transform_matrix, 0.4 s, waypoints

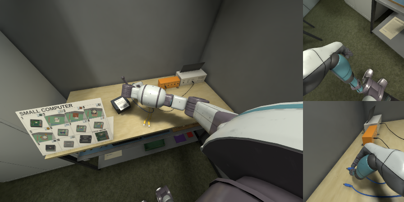R 829 -271 880, 72 1 -69, -5 -100 -7, 0, tips 23 44 153, 24 69 155, 9 55 81. L 139 238 651, -18 -44 -88, -40 -79 47, 119, tips 21 14 152, 30 -130 154, 6 -130 154. Base. Head -31 49. Camera 149 -39 1496, 56 -33 -76, -51 -86 0
right matrix: 0.688 -0.048 0.724 0.829 -0.083 -0.996 0.013 -0.271 0.721 -0.069 -0.689 0.880; gripper: 0.000; thumb: 0.023 0.044 0.153; index: 0.024 0.069 0.155; middle: 0.009 0.055 0.081
left matrix: 0.901 -0.396 -0.178 0.139 -0.432 -0.786 -0.442 0.238 0.035 0.475 -0.879 0.651; gripper: 0.119; thumb: 0.021 0.014 0.152; index: 0.030 -0.130 0.154; middle: 0.006 -0.130 0.154
base: 0.000 0.000 0.000
head: -0.535 0.856

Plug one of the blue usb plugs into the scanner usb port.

right matrix: 0.667 -0.083 0.741 0.759 -0.324 -0.928 0.187 -0.317 0.672 -0.364 -0.645 0.927; thumb: 0.025 0.055 0.150; index: 0.026 0.058 0.151; middle: 0.009 0.056 0.080
left matrix: 0.901 -0.396 -0.178 0.138 -0.433 -0.787 -0.441 0.238 0.034 0.474 -0.880 0.651; thumb: 0.021 0.013 0.152
